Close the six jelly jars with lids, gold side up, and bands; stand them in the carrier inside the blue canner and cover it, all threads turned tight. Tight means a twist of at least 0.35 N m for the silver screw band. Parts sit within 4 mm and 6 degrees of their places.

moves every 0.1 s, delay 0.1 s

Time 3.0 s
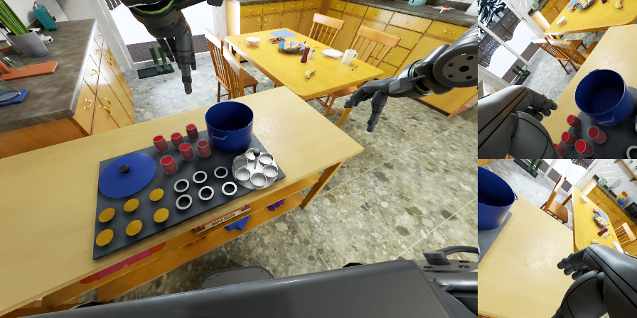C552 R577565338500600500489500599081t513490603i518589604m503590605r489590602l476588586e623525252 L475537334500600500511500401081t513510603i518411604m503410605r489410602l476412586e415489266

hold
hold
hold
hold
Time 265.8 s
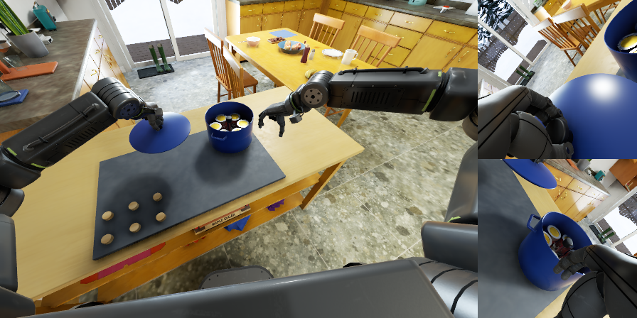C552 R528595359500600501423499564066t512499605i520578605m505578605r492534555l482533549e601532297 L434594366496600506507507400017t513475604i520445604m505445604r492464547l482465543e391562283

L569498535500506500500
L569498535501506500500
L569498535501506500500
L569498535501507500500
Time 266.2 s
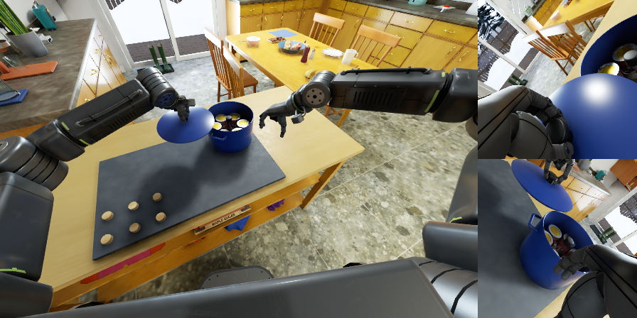C552 R528595359500600500423500564066t512499605i520578605m505578605r492534555l482533549e601532296 L455593377496600506500506400017t513475604i520445604m505445604r492464547l482465543e408559296

L568499534501506500500
L567499534501506499500e574493525
L561500530
L552500526
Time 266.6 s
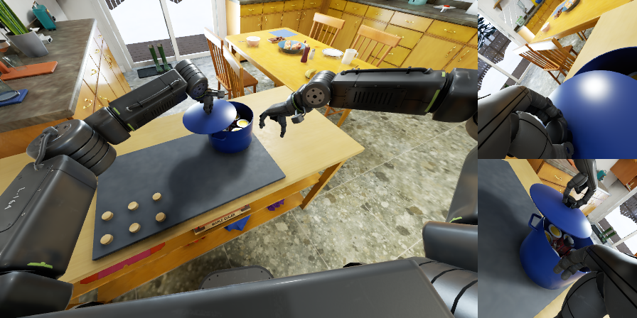C552 R528595359500600500423500564066t512499605i520578605m505578605r492534555l482533549e601532296 L476594388497600506494506400017t513475604i520446604m505444604r492464547l482465543e430557304

L540502519
L527503513501501500500
L516503507
L507502503
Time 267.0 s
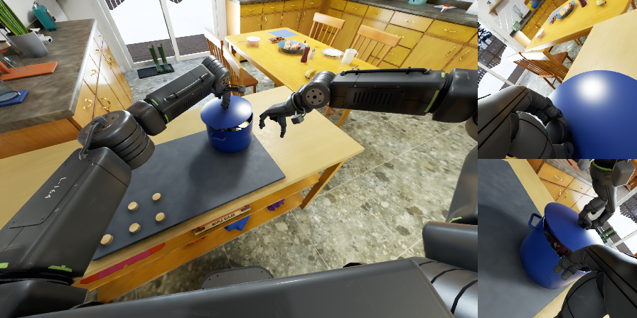C552 R528596358500600500423500564066t512499605i520578605m505578605r492534555l482533549e601532296 L488595395497600506492506401017t513475604i520446604m505444604r492464547l482465543e444556306

hold
hold
hold
hold
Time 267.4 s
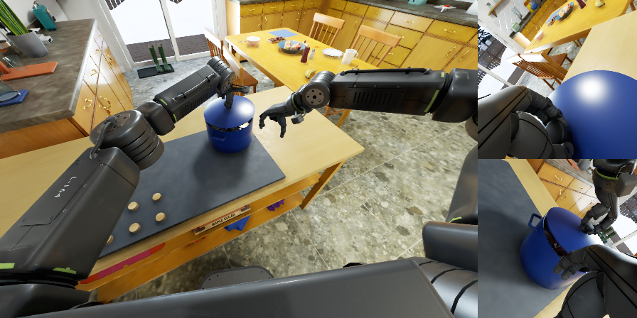C552 R528596359500600500423500564066t512499605i520578605m505578605r492534555l482533549e601532296 L490595395497600507492507401017t513475604i520446604m505444604r492464547l482465543e446556306

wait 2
R498500499 L497499498e499496499
R497500499 Le500496500
L497499498
hold
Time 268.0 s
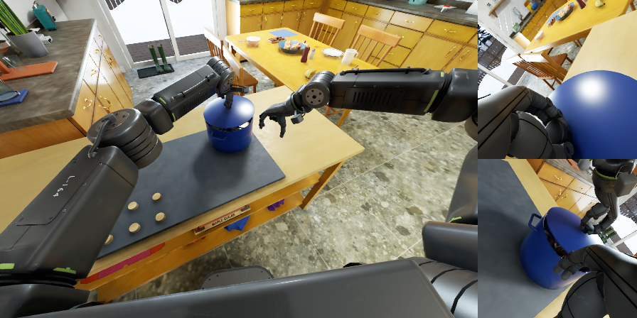C552 R528595359500600500423500564066t512499605i520578605m505578605r492534555l482533549e600532297 L489595396497600507492507401017t513475604i520446604m505444604r492464547l482465543e445555306

hold
hold
L500501498
R499499498 L501504499501500500500
L502507500e508500500
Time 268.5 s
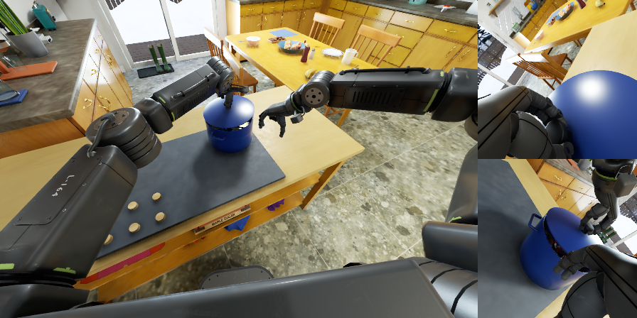C552 R528595359500600500423500564066t512499605i520578605m505578605r492534555l482533549e600532297 L489596396497600507492507401017t513475604i520446604m505444604r492464547l482465543e446555306

L501509500e509502501
L501509500e508500500
L500509499
L499506498
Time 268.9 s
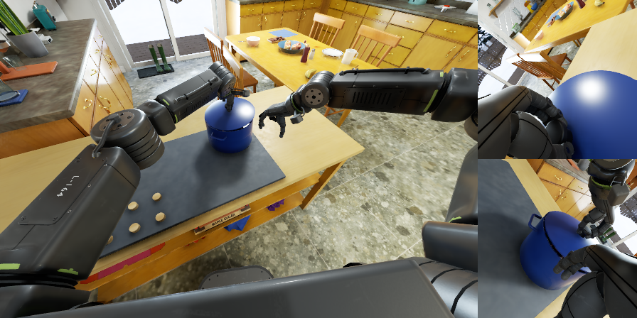C552 R528596359500600500423500564066t512499605i520578605m505578605r492534555l482533549e600532297 L490599396497600508492507401017t513475604i520446604m505445604r492464547l482465543e447555306

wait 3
L498501498
hold
L497501497
L496501496
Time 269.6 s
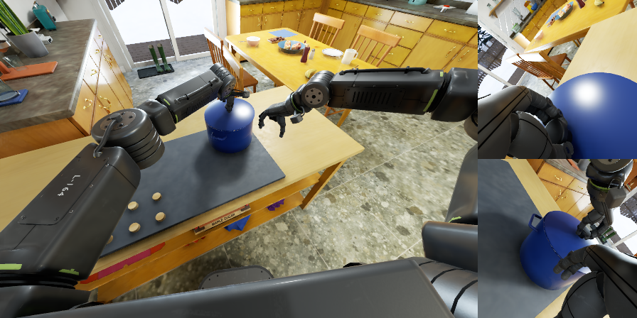C552 R528595359500600500423500564066t512499605i520578605m505578605r492534555l482533549e600532297 L490599396497600508491508401017t513474603i520446604m505444604r492464547l482465543e447555306

hold
L497502496
Lt503484495i497510497m500510496
hold
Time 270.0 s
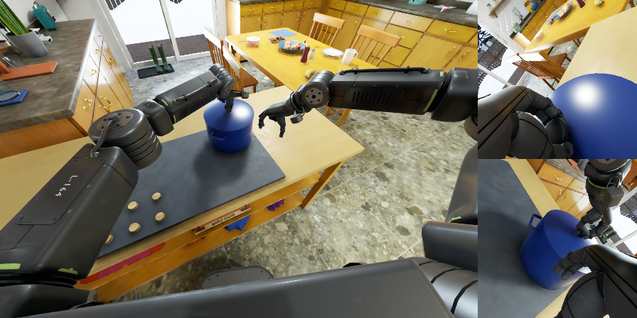C552 R528595359500600500423500564066t512499605i520578605m505578605r492534555l482533549e600532297 L489599396496600508492507401017t512474604i520446604m505444604r492464547l482465543e445555306

hold
hold
hold
L498500499501499500500t501492498i499505498m500505498
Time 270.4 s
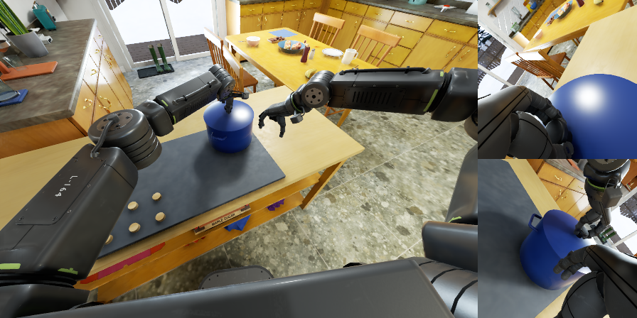C552 R528595359500600500423500564066t512499605i520578605m505578605r492534555l482533549e600532297 L489600395496600507491507401017t513474603i519445605m505444604r492464547l482465543e445556306

Lt499500500i500501500m500501500
Lt500501500i500499500m500499500
Lt500502500i500498500m500498500
Lt500502500i500498500m500498500
L498498498t500502500i500498500m500497500
